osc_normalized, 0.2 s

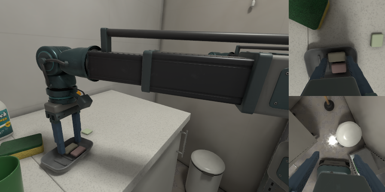R 771 15 905, 0 0 -100, 0 -100 0, 80. L 355 736 904, 0 0 -100, 83 -56 0, 45. Camera -25 605 1187, 92 -20 -33, -19 -98 6

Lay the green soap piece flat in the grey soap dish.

[0.002, 0.004, 0.025, 0.000, 0.000, 0.000, -1.00, -0.002, -0.007, 0.031, 0.000, 0.000, 0.000, -0.13]
